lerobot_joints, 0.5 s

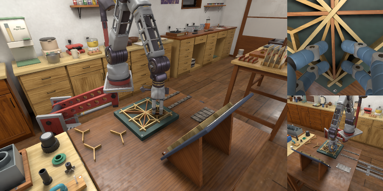R joints 63 28 120 0 31 -140, 503 -416 849, -1 0 -100, 23 97 0, 19, tips 18 -18 146, 18 17 146, -18 17 146, -18 -18 146. Torso joints 368. Base. Camera 356 -1079 1335, 10 86 -50, 99 -13 -2
{"j1.pos": 63.5, "j2.pos": 28.5, "j3.pos": 120.5, "j4.pos": -0.5, "j5.pos": 31.3, "j6.pos": -140.0, "grip.pos": 15, "thumb_x.pos": 18.2, "thumb_y.pos": -17.7, "thumb_z.pos": 146.0, "index_x.pos": 18.4, "index_y.pos": 17.2, "index_z.pos": 146.4, "middle_x.pos": -18.4, "middle_y.pos": 17.1, "middle_z.pos": 146.2, "ring_x.pos": -18.4, "ring_y.pos": -17.7, "ring_z.pos": 146.1, "t1.pos": 367.6, "forward.pos": 0.0, "left.pos": 0.0, "turn_left.pos": 0.0}

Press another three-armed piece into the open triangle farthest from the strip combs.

{"j1.pos": 70.2, "j2.pos": 26.9, "j3.pos": 118.6, "j4.pos": -0.5, "j5.pos": 34.8, "j6.pos": -140.3, "grip.pos": 17, "thumb_x.pos": 18.1, "thumb_y.pos": -18.1, "thumb_z.pos": 146.5, "index_x.pos": 18.4, "index_y.pos": 19.2, "index_z.pos": 147.3, "middle_x.pos": -18.4, "middle_y.pos": 19.1, "middle_z.pos": 147.1, "ring_x.pos": -18.4, "ring_y.pos": -18.7, "ring_z.pos": 147.1, "t1.pos": 367.5, "forward.pos": 0.0, "left.pos": 0.0, "turn_left.pos": 0.0}
